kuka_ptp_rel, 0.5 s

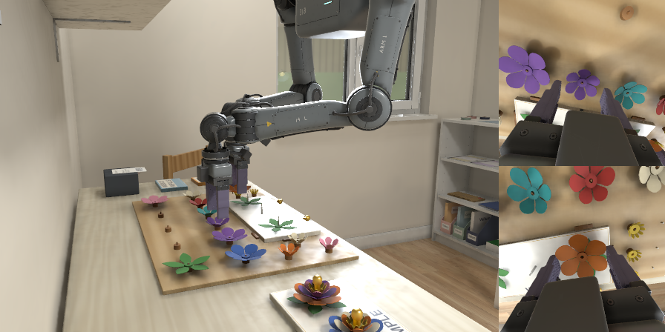R joints -18 9 -23 108 -20 -88 44, 278 -114 78, 0 0 -100, 1 -100 0, 77. L joints 1 -2 -33 86 16 -88 21, 381 40 63, -1 0 -100, 6 -100 0, 66. Torso joints 714. Base. Camera 657 1015 381, -34 -92 -20, -94 35 -1

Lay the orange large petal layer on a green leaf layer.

R: PTP_REL {A1 -3.25, A2 3.00, A3 -2.55, A4 3.05, A5 1.25, A6 0.81, A7 2.51}
R: GRIP(76.8)
L: PTP_REL {A1 0.10, A2 -0.22, A3 0.16, A4 -0.69, A5 -0.10, A6 0.51, A7 -0.05}
